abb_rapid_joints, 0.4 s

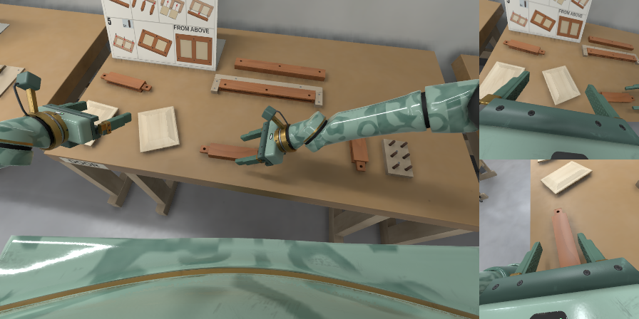R joints 77 27 -125 90 4 7 -119, 422 -1 918, 12 78 -61, 99 -17 -1, 70. L joints 36 85 -66 129 15 -36 -96, 437 329 1052, 79 -22 -58, -27 -96 0, 110. Torso joints 452. Base. Camera 97 2 1470, 47 1 -88, 2 -100 0
T_ROB_R: MoveAbsJ [77.2,26.9,-124.7,90.1,3.8,6.5,-118.8], vmax, fine, tool0;
T_ROB_R: g_MoveTo 70.0;
T_ROB_L: MoveAbsJ [35.5,84.8,-66.1,128.5,15.2,-36.0,-96.5], vmax, fine, tool0;
T_ROB_L: g_MoveTo 110.0;
Set_torso [452.4];
Set_base [0.0,0.0,0.0];

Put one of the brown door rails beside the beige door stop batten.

T_ROB_R: MoveAbsJ [80.1,22.1,-127.8,85.4,3.6,10.5,-117.3], vmax, fine, tool0;
T_ROB_L: MoveAbsJ [35.5,84.8,-66.1,128.4,15.2,-35.8,-96.6], vmax, fine, tool0;
Set_base [0.1,0.1,0.0];
